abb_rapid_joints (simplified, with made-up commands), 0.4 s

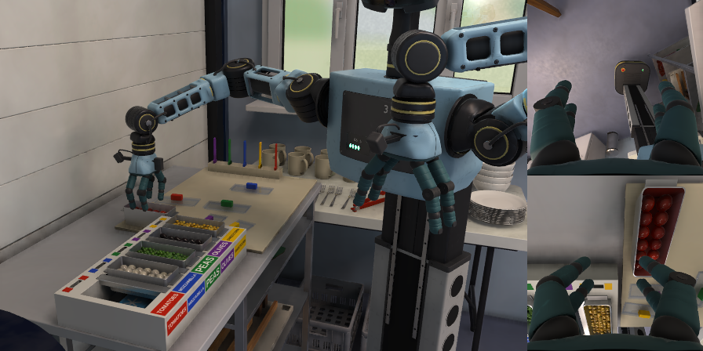R joints 51 99 -69 94 -85 72 -35, 351 -566 117, 0 0 -100, -87 -50 0, 64, tips 18 -40 131, 19 40 131, -19 40 131, -19 -40 131. L joints -11 131 33 126 -47 80 -42, 347 220 338, 0 0 -100, 0 -100 0, 112, tips 19 66 131, 19 -66 131, -19 -66 131, -19 66 131. Torso joints 783. Base. Camera 965 608 619, -63 -71 -32, -75 66 1
T_ROB_R: MoveAbsJ [51.0,99.1,-69.0,93.7,-85.3,72.0,-35.0], v10, fine, tool0;
T_ROB_R: g_MoveTo 64.0;
T_ROB_R: Set_thumb [18.5,-40.2,131.0];
T_ROB_R: Set_index [18.6,39.9,131.1];
T_ROB_R: Set_middle [-18.6,40.2,131.3];
T_ROB_R: Set_ring [-18.6,-40.0,131.3];
T_ROB_L: MoveAbsJ [-10.6,130.8,33.0,126.3,-47.3,79.7,-41.7], v10, fine, tool0;
T_ROB_L: g_MoveTo 111.7;
T_ROB_L: Set_thumb [18.6,66.1,131.0];
T_ROB_L: Set_index [18.6,-66.1,131.0];
T_ROB_L: Set_middle [-18.6,-66.1,131.0];
T_ROB_L: Set_ring [-18.6,66.1,131.0];
Set_torso [782.7];
Set_base [0.0,0.0,0.0];

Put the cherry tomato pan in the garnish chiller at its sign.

T_ROB_R: MoveAbsJ [48.4,101.4,-73.6,84.1,-79.7,66.5,-48.1], v200, fine, tool0;
T_ROB_R: g_MoveTo 64.4;
T_ROB_R: Set_thumb [18.4,-40.4,131.0];
T_ROB_R: Set_index [18.6,40.2,131.0];
T_ROB_R: Set_middle [-18.6,39.9,131.3];
T_ROB_R: Set_ring [-18.6,-39.7,131.2];
T_ROB_L: MoveAbsJ [-10.7,130.8,33.0,126.2,-47.3,79.7,-41.7], v10, fine, tool0;
Set_base [-0.1,-0.1,0.0];
